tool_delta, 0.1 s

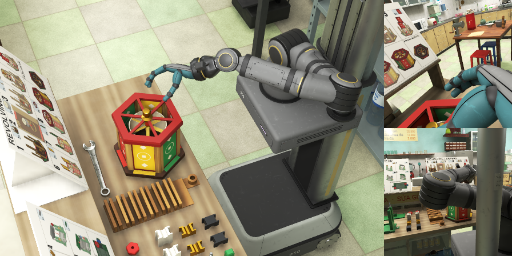R -79 1248 1125, -63 52 -58, -67 2 75, 62, tips 12 2 104, 18 76 105, 3 77 105. Base. Camera 1507, 1 78 62, 100 -1 0

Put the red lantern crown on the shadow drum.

R522500455500500500501t500500500i500499500m500500500 B500500500
